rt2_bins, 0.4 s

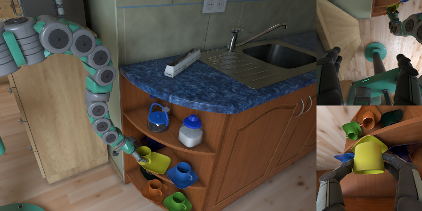R 633 -401 103, 55 -34 -77, 53 85 0, 59, tips 0 -40 145, 12 35 146, -12 38 146. L 528 -78 719, 0 0 -100, -47 -88 0, 126, tips 0 75 145, 12 -74 147, -12 -74 147. Camera 1 -908 928, 69 47 -55, 58 -81 5

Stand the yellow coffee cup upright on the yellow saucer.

0 133 126 125 128 128 128 165 128 128 128 128 128 128 128 128 128 128 128 128 128 128 128 0 128 128 128 128 128 128 128 128 128
